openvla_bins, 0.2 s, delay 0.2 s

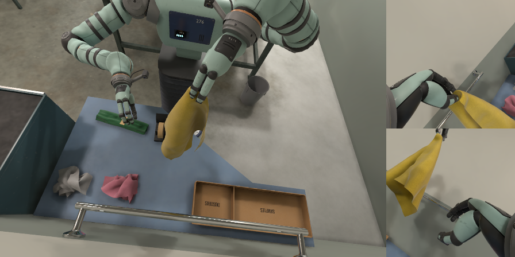R -200 -33 575, 24 91 33, 1 34 -94, 35, tips 12 15 104, 18 63 105, 3 64 105. L 9 -70 342, -37 57 74, 32 -66 67, 0, tips 14 -35 103, 18 -47 105, 3 -47 104. Base. Camera 875, 11 -43 -90

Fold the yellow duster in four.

136 123 128 104 124 138 121 128 128 128 128 129 128 128 129 128 128 123 124 128 128 128 0 128 128 128 128 128 128 128 128 128 128 128 128
